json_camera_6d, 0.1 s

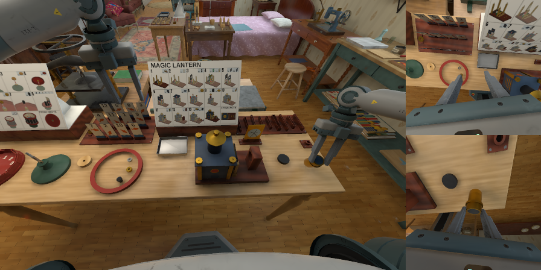R 476 104 600, -10 89 44, 97 19 -16, 44. L -258 -130 516, 0 65 76, 97 -19 16, 68. Base. Camera 620, 0 -65 -76
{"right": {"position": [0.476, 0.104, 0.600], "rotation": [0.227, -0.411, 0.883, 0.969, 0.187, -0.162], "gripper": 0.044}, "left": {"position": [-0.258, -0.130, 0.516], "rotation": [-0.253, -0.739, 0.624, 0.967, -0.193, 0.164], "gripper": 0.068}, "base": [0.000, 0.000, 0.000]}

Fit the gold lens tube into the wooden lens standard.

{"right": {"position": [0.457, 0.099, 0.603], "rotation": [-0.013, -0.582, 0.813, 1.000, -0.009, 0.009], "gripper": 0.035}, "left": {"position": [-0.258, -0.130, 0.516], "rotation": [-0.253, -0.739, 0.624, 0.967, -0.193, 0.163], "gripper": 0.068}, "base": [0.000, 0.000, 0.000]}
